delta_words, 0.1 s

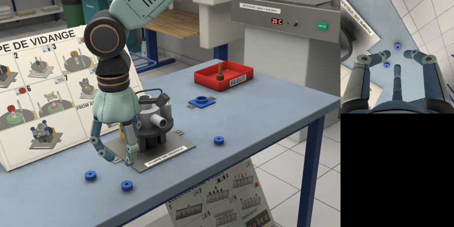R -120 425 688, 0 100 0, -47 0 -88, 35, tips 0 -25 147, 22 12 147, -22 13 147. Base. Camera 514, -2 44 90, 100 5 0

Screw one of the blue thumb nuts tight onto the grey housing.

R down 30 near 2 ccw 12 close 1t500500500i500500500m500500500
